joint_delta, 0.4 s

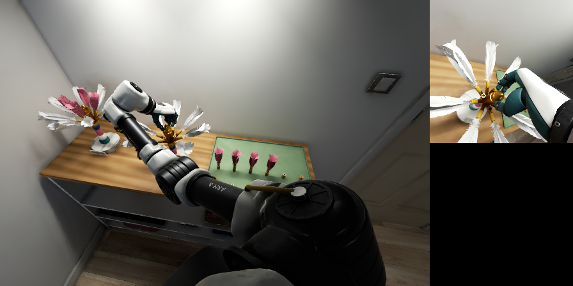R joints 51 -1 57 -39 -104 77, 593 -329 1064, -1 0 -100, 4 -100 0, 26, tips 13 26 124, 25 66 125, 6 69 125, -10 43 56, -22 42 51. Torso joints 448. Base. Head -46 46. Camera 50 -61 1552, 48 -50 -72, -72 -70 0

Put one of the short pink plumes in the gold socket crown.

R469556642552479356518t502490500i499510500m500507500r500497508l501498507 B500500500
